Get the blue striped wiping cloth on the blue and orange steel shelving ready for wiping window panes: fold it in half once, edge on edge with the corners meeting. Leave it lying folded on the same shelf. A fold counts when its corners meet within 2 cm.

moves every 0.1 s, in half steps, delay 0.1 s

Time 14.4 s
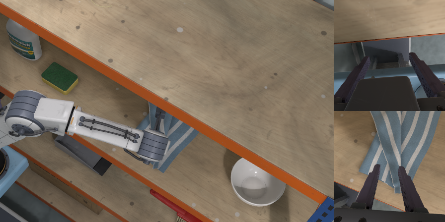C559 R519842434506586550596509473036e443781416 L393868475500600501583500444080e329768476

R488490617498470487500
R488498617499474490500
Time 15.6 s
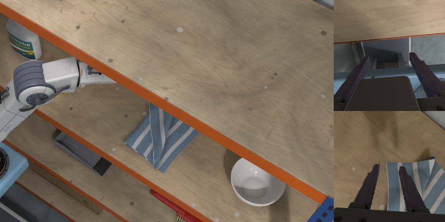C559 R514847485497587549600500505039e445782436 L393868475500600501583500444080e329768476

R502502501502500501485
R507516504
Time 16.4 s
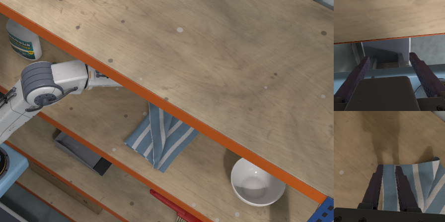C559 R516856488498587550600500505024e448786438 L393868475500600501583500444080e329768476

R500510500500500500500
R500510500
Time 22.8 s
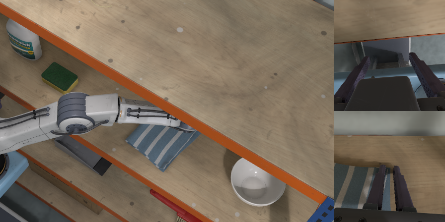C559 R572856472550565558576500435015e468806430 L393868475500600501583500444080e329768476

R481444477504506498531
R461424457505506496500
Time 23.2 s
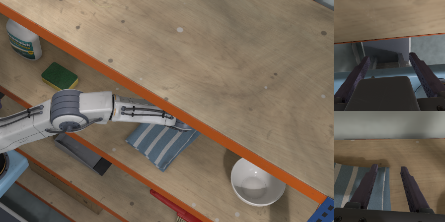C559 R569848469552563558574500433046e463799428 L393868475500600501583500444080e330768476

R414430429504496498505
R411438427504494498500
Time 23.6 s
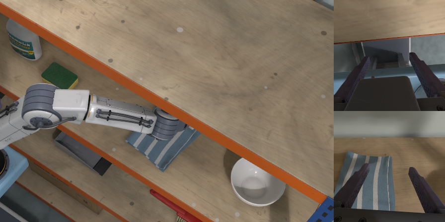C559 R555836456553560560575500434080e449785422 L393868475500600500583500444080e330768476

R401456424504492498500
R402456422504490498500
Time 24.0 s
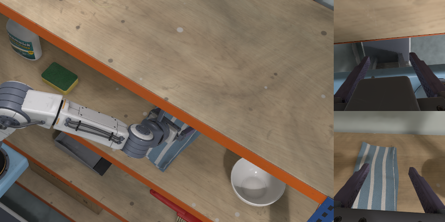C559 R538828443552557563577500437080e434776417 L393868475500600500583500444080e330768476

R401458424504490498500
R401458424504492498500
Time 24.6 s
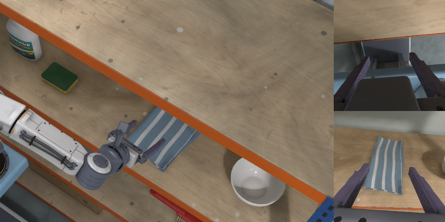C559 R513817423549553569581500442080e418771414 L393868475500600500583500444080e330768476

hold
hold
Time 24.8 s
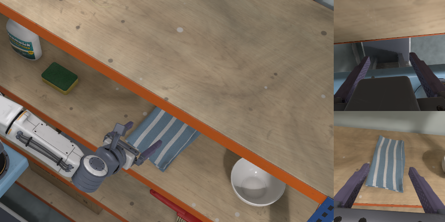C559 R512817423549553569582500443080e418771414 L393868475500600500583500444080e330768476

R500498500
hold
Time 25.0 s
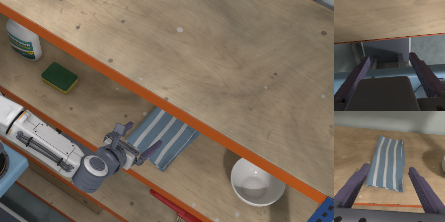C559 R512817423549553569582500443080e418771414 L393868475500600501583500444080e329768476

hold
hold
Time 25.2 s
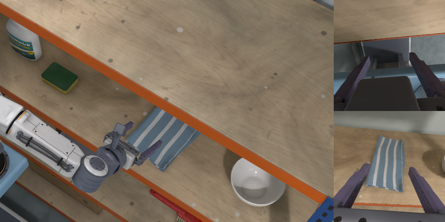C559 R512816423549553569582500443080e418771414 L393868475500600501583500444080e329768476

hold
hold
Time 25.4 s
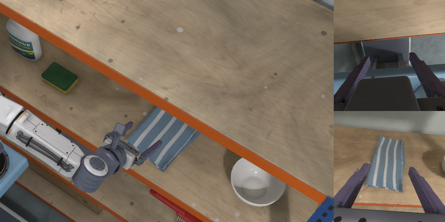C559 R512816423548553569582500443080e418771414 L393868475500600501583500444080e329768476

hold
hold
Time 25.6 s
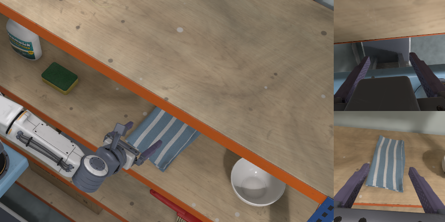C559 R512816423548553569582500443080e418771414 L393868475500600501583500444080e329768476

hold
hold
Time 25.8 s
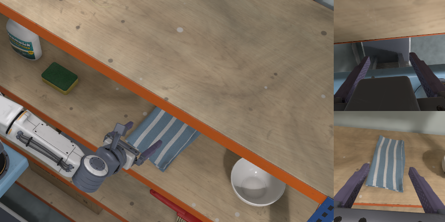C559 R512816423548553569582500443080e418771414 L393868475500600501583500444080e329768476

done
